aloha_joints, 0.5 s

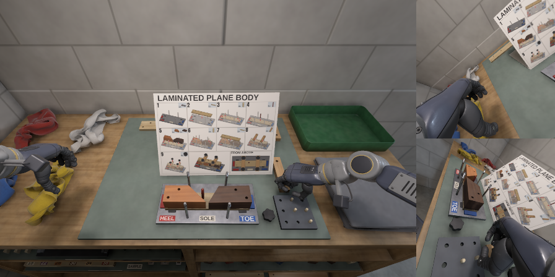R joints 77 81 -110 97 111 -43 -51, 427 -258 65, -2 5 -100, 54 84 3, 4, tips 17 32 105, 19 59 105, 6 43 73, -10 40 65, -22 39 59. L joints 100 104 -96 118 85 -43 24, 402 378 204, 0 1 -100, -100 0 0, 66, tips 15 -6 124, 20 -87 125, 4 -88 125, -13 -88 122, -28 -90 109. Torso joints 641. Base. Head 0 46. Camera 113 0 643, 69 0 -72, 0 -100 0
[1.744, 1.813, -1.674, 2.059, 1.484, -0.758, 0.414, 0.69, 0.015, -0.006, 0.124, 0.020, -0.087, 0.125, 0.004, -0.088, 0.125, -0.013, -0.088, 0.122, -0.028, -0.090, 0.109, 1.347, 1.416, -1.928, 1.697, 1.937, -0.757, -0.896, 0.04, 0.017, 0.032, 0.105, 0.019, 0.059, 0.105, 0.006, 0.043, 0.073, -0.010, 0.040, 0.065, -0.022, 0.039, 0.059, 0.641, 0.000, 0.000, 0.000, -0.001, 0.802]

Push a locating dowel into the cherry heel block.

[1.744, 1.814, -1.673, 2.060, 1.485, -0.758, 0.414, 0.69, 0.015, -0.006, 0.124, 0.020, -0.088, 0.125, 0.004, -0.088, 0.125, -0.013, -0.089, 0.122, -0.028, -0.090, 0.109, 1.344, 1.373, -1.937, 1.615, 1.954, -0.830, -1.107, 0.11, 0.017, 0.028, 0.106, 0.017, 0.066, 0.107, 0.006, 0.043, 0.075, -0.010, 0.040, 0.066, -0.021, 0.039, 0.060, 0.641, 0.000, 0.000, 0.000, -0.002, 0.802]
